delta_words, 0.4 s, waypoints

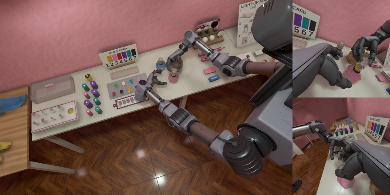R 93 1030 690, -2 63 -78, -100 1 3, 29, tips 14 24 124, 22 68 125, 5 69 125, -12 43 56, -28 40 51. L 17 1069 660, 84 47 29, 33 0 -95, 81, tips 15 1 124, 25 -95 126, 5 -94 125, -11 -40 66, -27 -38 59. Base. Camera 1148, -8 90 43, 100 9 0

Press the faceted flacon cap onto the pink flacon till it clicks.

R down 16 close 15t502520495i499489497m500491497r500500500l500500500 L right 0 close 1t500500500i500500500m500500500r500500500l500500500 B500500500
